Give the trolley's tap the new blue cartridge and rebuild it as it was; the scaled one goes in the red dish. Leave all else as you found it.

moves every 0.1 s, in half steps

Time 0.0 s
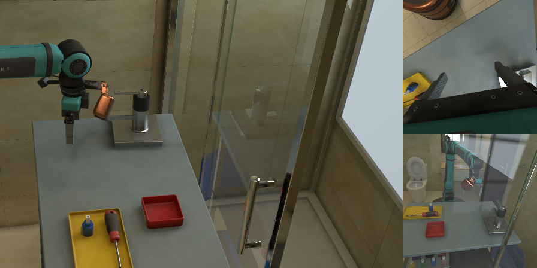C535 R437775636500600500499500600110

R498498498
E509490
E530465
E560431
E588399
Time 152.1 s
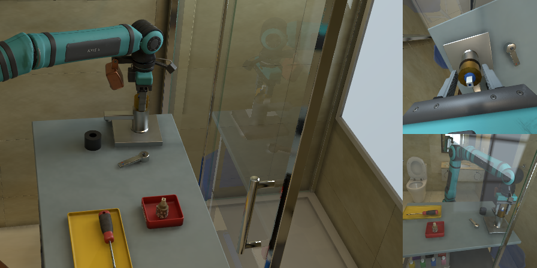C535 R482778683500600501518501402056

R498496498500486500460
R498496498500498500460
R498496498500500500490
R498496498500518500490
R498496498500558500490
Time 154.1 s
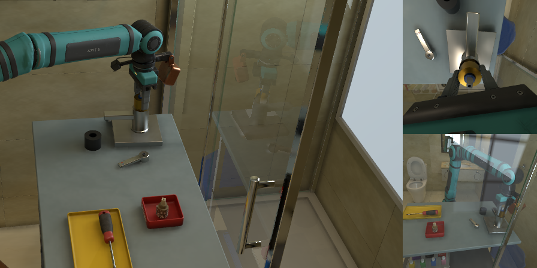C535 R482778683500600500464500593045

R498496499502642501500
R498496499502642501500
R498496498500642500500
R498496498500642500500
R497496499500642500500
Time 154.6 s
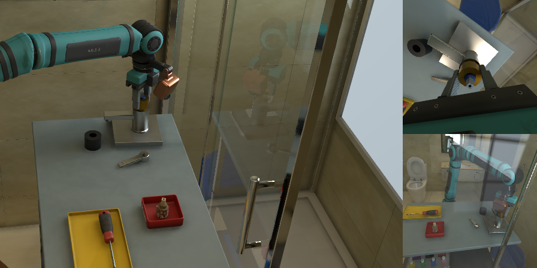C535 R482778683500600500561500580045

R497496499500642500500
R499496499500642500500
R498496499500640500500
R498496499500640500500
R498496498500636500500
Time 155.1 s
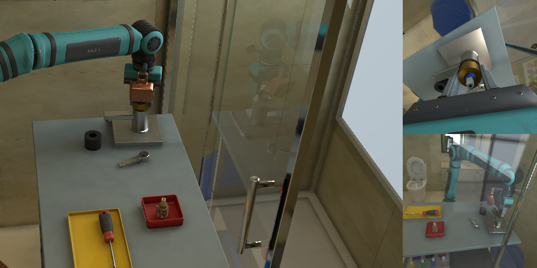C535 R482778683500600500600500491045

R498496498500602500500
R498496498500558500500
hold
hold
hold
hold
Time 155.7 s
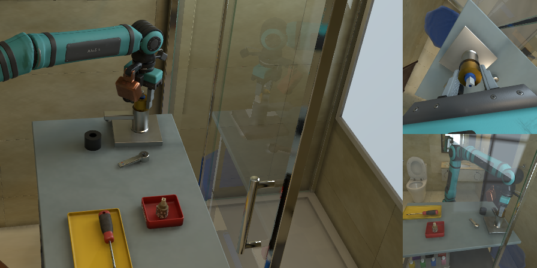C535 R482778683500600500590500457045

R497496499500500500511
hold
hold
hold
R499498498500478500500
R499498498500436500500
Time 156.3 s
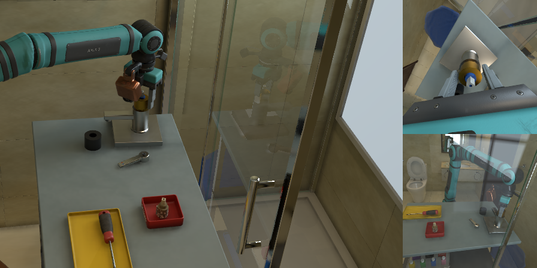C535 R482778683500600500591500459056

R499498498500396500500
R497496497502370499500
R497496496502362500500
R498496498502360500500
R499498498500358500500
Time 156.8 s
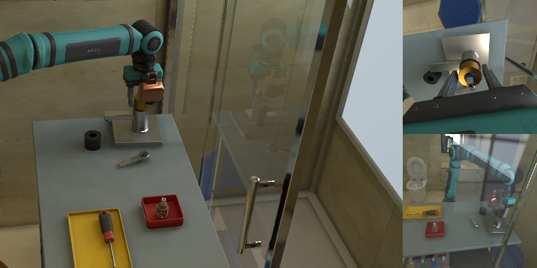C535 R482778683500600500591500542056

R498498499500358500500
R497498498500358500500
R499496499501358499500
R499496498502358499500
R497496499502358499500
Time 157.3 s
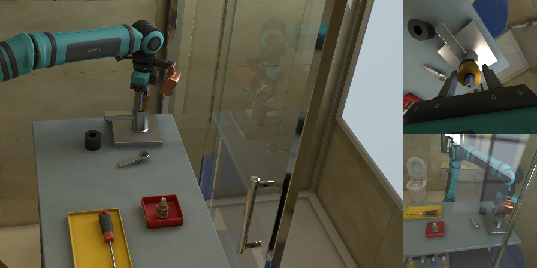C535 R482778683500600500512500599056

R498496498500360500500
R498498498500360500500
R499498498500360500500
R499498497502358501500
R497496497503358500500
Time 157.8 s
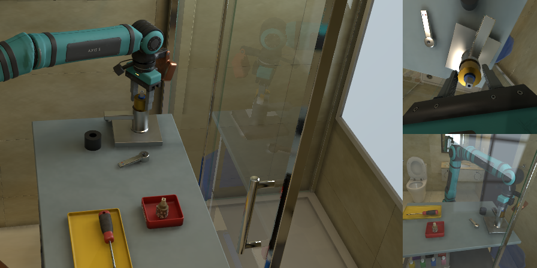C535 R482778683500600499422500563056

R497496497503358500500
R496496497502358499500
R498498499500358500500
R498498498500360500500
R498498498500360500500
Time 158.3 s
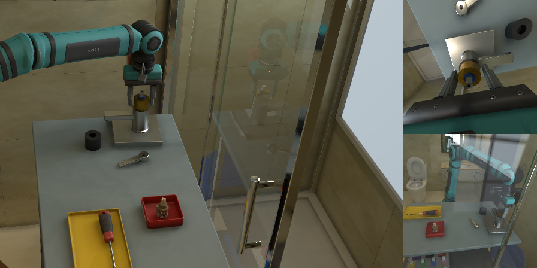C535 R482778683500600500406500467056

R499496497500360500500
R498496499500358500500
R499496499500358500500
R499498498500358500500
R499498498500366500500
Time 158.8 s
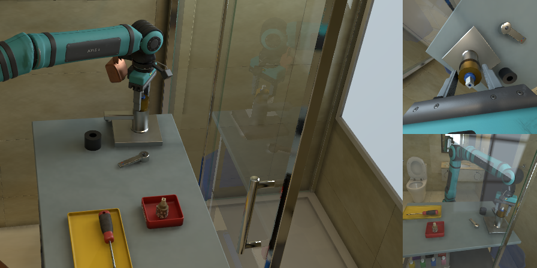C535 R482778683500600500478500402056

R498498498500404500500
R498496498500448500500
hold
hold
hold
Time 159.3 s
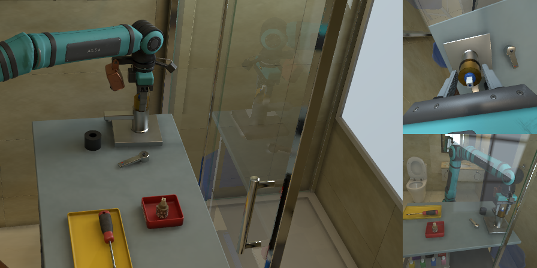C535 R482778683500600500521500402056

R498498498500500500500
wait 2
R498496500500500500460
R498496500500500500460
R498496500500500500460
R498496498500500500490
R498498498500524500490
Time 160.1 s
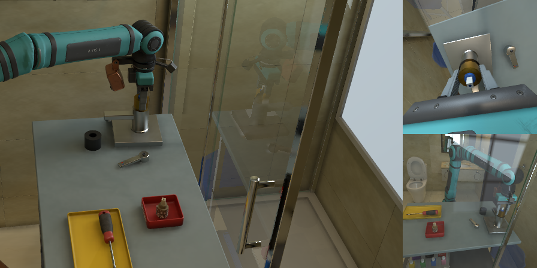C535 R482778683500600500520500402045

R498498498500568500490
R498498498500610500500
R498498498500634500500
R498498498500642500500
R498498499500644500500
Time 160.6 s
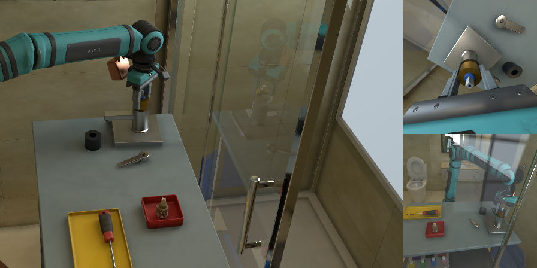C535 R482778683500600500444500417045

R497498499500644500500
R499498498500644500500
R498498499500644500500
R498498499500646500500
R498498500500646500500
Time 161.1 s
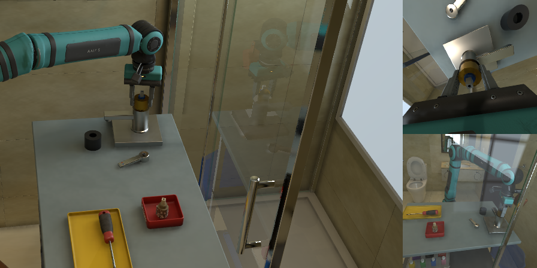C535 R482778683500600500400500506045

R498498498500646500500
R498498498500644500500
R497498499498644501500
R499498498498642501500
R499498499499620501500
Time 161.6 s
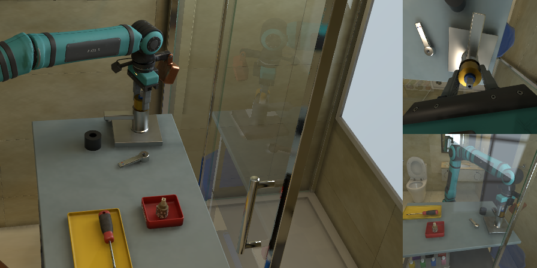C535 R482778683500600500454500589045

R498498499500590500500
R498498499500564500500
R498498499500552500500
R498498498500548500500
R498498498500546500500
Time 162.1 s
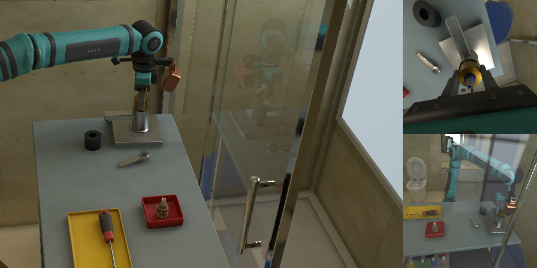C535 R482778683500600500499500600045

R498498498500546500500
R498498498500546500500
R498498498500548500500
R498498498500548500500
R498498498500550500500
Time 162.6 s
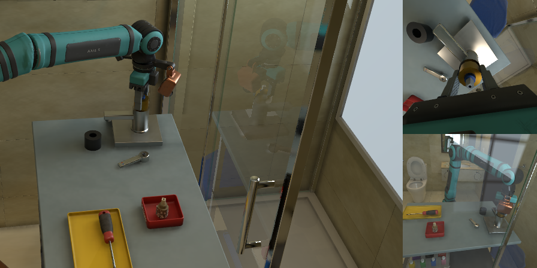C535 R482778683500600500530500595046

R498498499500550500500
R497496499500486500500
hold
hold
hold
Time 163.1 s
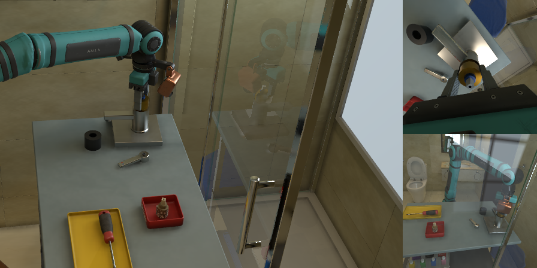C535 R482778683500600500529500596045

hold
R499496498500498500515
hold
hold
hold
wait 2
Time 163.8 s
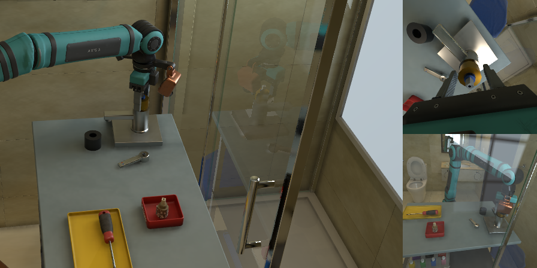C535 R482778683500600500528500596060

R497472497
R497444497
R491416492500494494500
R481410485498486486500
R455446465495466468500
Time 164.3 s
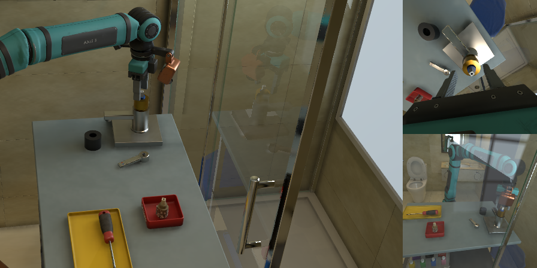C535 R481766682504600499523500597060

R432492445494448452512
R415534434497434439500
R409556433502428435500
R410570439508428436500
R410580443513430437500
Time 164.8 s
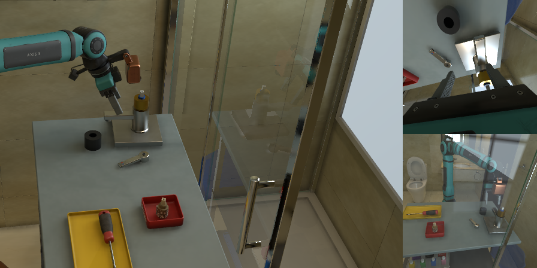C535 R464774669543590511477499597072

R410584447519434440500
R411586449524436447500
R422576458524446456500
R437562465522458466500
R460538480515474479500
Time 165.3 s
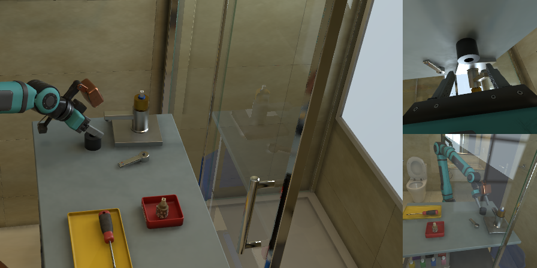C535 R449790661559568544441500581072

R479520488
hold
hold
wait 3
R499498502
R498498503
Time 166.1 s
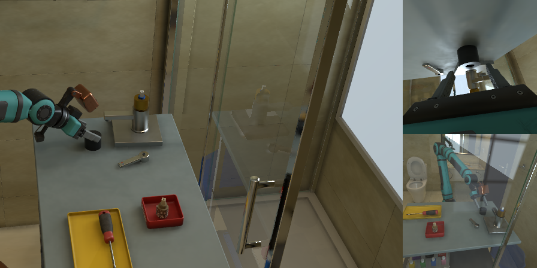C535 R447792660560565547438500578072

hold
hold
hold
R506522505
R514546511
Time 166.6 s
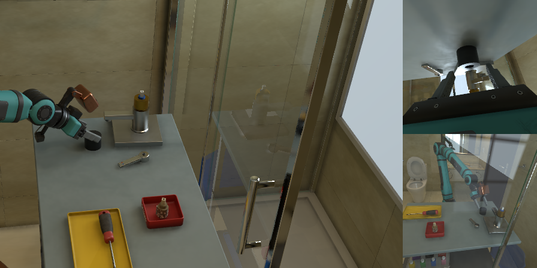C535 R448793660560565547438500578072

R520560516
R518554516
R510534510
hold
hold
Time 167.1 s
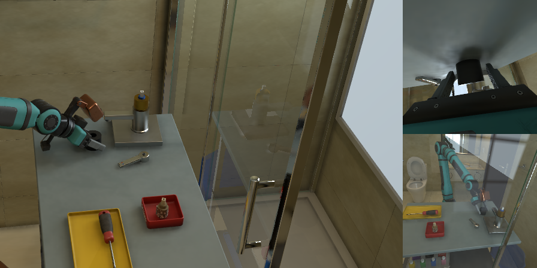C535 R450802663560565547438500578072

hold
R500498500500500500460
R500498500500500500460
R498498499500500500460
R498498499500500500490
R498498499500500500490
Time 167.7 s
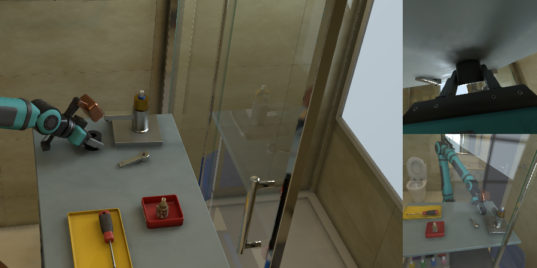C535 R451802663559565547438500578051

R498498499500500500490
hold
R497498500
hold
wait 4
R498470499
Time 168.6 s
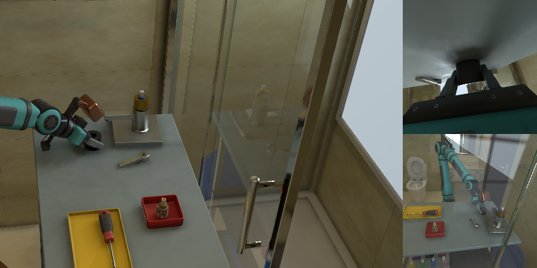C535 R451802663559565547438500578051

R500438500
R506396505
R517372511
R540364527
R563368542
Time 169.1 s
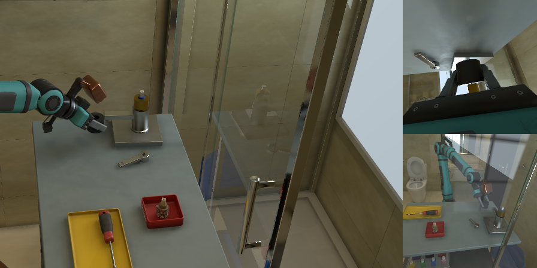C535 R453783665559565547438500578051

R583376556
R594384562
R603394566
R606406569
R600434564
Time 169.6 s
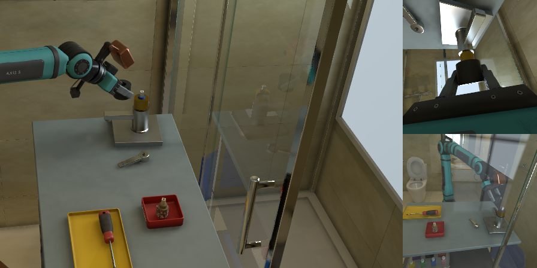C535 R473760677559566547438500578051

R586464556
R558506536
R532536520
R511556506
R500556500
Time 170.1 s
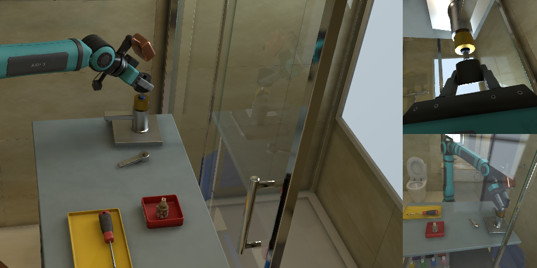C535 R485761685559565547438500578051

R497540498
hold
hold
R498498499
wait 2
R497498498
